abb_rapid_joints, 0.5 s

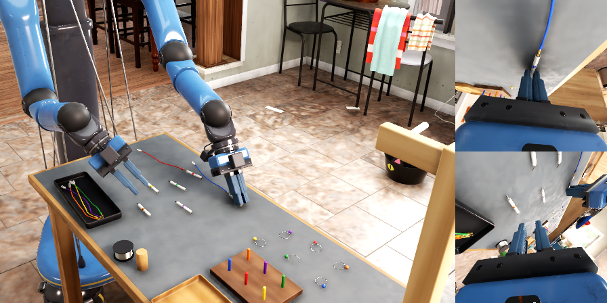R joints 6 11 100 27 -67 11, 647 -181 74, 69 34 -64, 7 84 53, 20. L joints -16 44 43 -6 -53 12, 777 31 18, 57 -8 -82, 13 99 0, 6. Torso joints 624. Camera 1544 -678 719, -67 57 -48, 64 77 3
T_ROB_R: MoveAbsJ [5.8,10.9,99.8,26.6,-67.4,10.6], vmax, fine, tool0;
T_ROB_R: g_MoveTo 20.1;
T_ROB_L: MoveAbsJ [-16.4,44.1,43.3,-6.3,-53.0,11.5], vmax, fine, tool0;
T_ROB_L: g_MoveTo 5.8;
Set_torso [623.9];

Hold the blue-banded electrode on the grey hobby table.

T_ROB_R: MoveAbsJ [-0.5,14.1,93.2,28.3,-61.8,17.1], vmax, fine, tool0;
T_ROB_L: MoveAbsJ [-16.1,43.5,45.4,-4.9,-54.2,10.9], vmax, fine, tool0;
T_ROB_L: g_MoveTo 0.0;
